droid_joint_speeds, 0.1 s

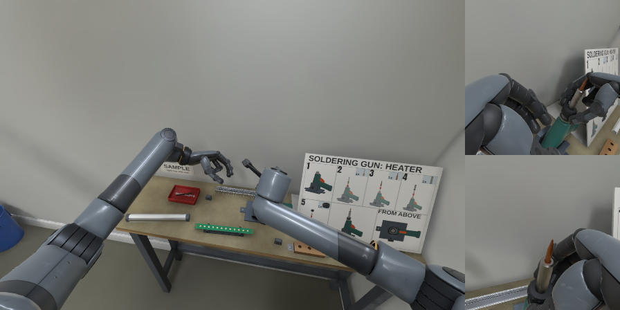R joints 46 29 -64 94 9 -76 119, 645 -1 167, 28 37 -89, 81 -59 1, 29, tips 16 24 123, 26 69 124, 6 70 124, -14 43 57. L joints 35 34 -15 74 97 -73 -1, 625 133 205, -40 -72 -57, -87 49 -1, 28, tips 17 -25 124, 25 -69 125, 6 -69 125, -13 -40 66. Torso joints 703. Base. Camera 134 15 708, 76 14 -63, 18 -98 0

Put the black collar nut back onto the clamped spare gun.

[0.10, 0.56, -0.02, 0.08, 0.93, 1.36, -1.49, 0.68, 0.000, 0.000, 0.000, -0.001, 0.014, 0.000, 0.000, 0.000, 0.000, 0.000, -0.010, 0.042, 0.00, 0.00, 0.00, 0.01, -0.01, 0.01, 0.01, 0.71, 0.000, 0.000, 0.000, 0.000, 0.000, 0.000, 0.000, 0.000, 0.000, 0.000, 0.000, 0.000, 0.002, 0.000, 0.000, 0.00]
